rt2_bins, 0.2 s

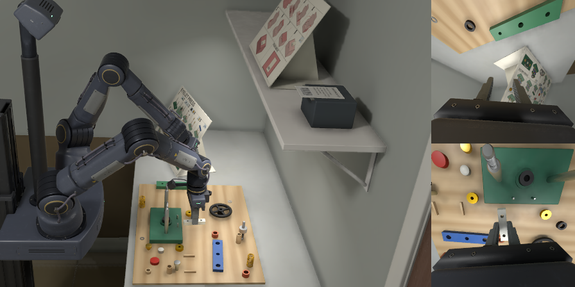R 507 -75 82, 1 0 -100, -10 100 0, 17. L 505 266 167, 34 58 -74, -86 50 0, 43. Base. Camera 354 -1588 1190, 12 88 -47, 99 -9 8

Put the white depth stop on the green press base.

0 123 132 134 128 128 159 227 128 128 128 128 128 128 155 128 128 128
